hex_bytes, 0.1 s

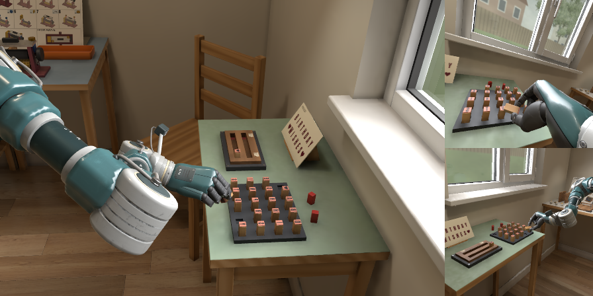R 19 614 769, 58 79 21, 78 -46 -42, 4, tips 15 32 124, 16 59 125, 6 44 66, -9 41 57, -21 40 52. Base. Camera 687, 2 53 85, 100 -3 0

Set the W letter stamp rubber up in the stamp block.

8567DE808808774754FFF8008008008008008008008008007F48097FB800800800800800800
